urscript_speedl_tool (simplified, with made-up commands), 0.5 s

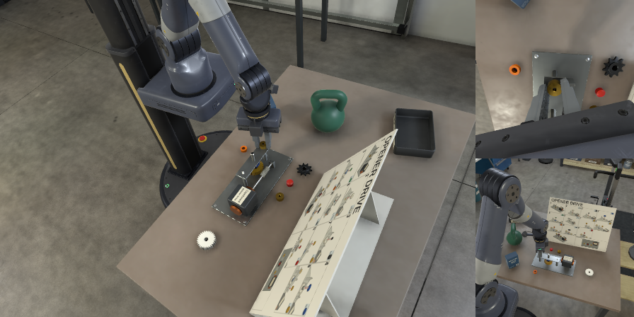R -49 724 628, 0 100 0, 97 0 -25, 22. Base. Camera 1541, -13 77 62, 99 17 0

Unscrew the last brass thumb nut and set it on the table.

speedl(in_tool([-0.001, 0.000, 0.000, 0.00, 0.00, -2.09]), a=5)
rq_move(255)
set_base([0.000, 0.000, 0.000])
